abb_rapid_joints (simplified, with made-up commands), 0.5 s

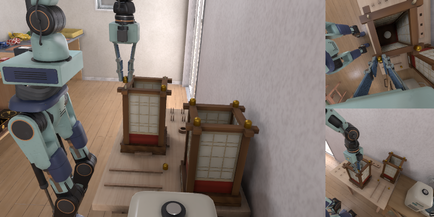R joints 4 6 -15 134 2 41 -109, 335 -101 318, 0 0 -100, 100 -3 0, 19. Torso joints 432. Base. Camera 473 -1001 601, 0 91 -41, 100 2 4
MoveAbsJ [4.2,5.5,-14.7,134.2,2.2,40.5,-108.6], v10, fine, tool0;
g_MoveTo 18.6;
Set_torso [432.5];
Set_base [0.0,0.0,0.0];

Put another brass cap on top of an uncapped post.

MoveAbsJ [5.0,7.9,-14.8,134.6,3.3,37.8,-110.4], v40, fine, tool0;
g_MoveTo 8.0;
Set_base [-0.1,0.0,0.0];
